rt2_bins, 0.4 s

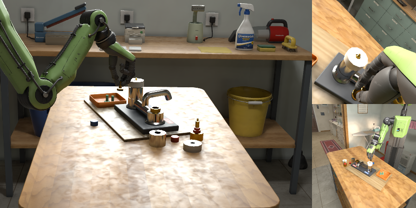R 521 -229 132, -5 2 -100, 95 -32 -5, 0, tips 15 38 124, 24 53 126, 6 53 125, -10 41 60. Base. Camera -503 -1512 547, 65 70 -28, 74 -67 4

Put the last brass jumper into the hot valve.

0 140 57 131 134 147 29 255 128 128 128 128 127 128 128 128 128 128 129 126 128 128 128
